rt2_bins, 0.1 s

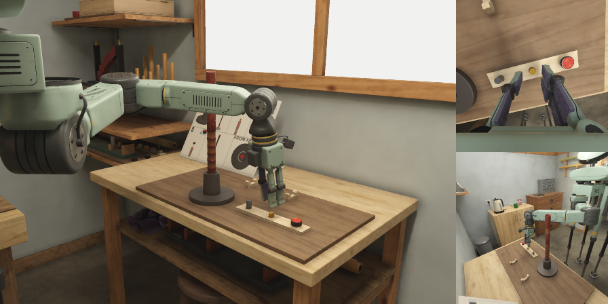R 745 50 820, 16 0 -99, 1 -100 0, 36. Base. Camera 165 -726 1190, 49 84 -25, 87 -50 0

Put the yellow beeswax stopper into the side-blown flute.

0 129 128 123 128 128 128 179 128 128 128
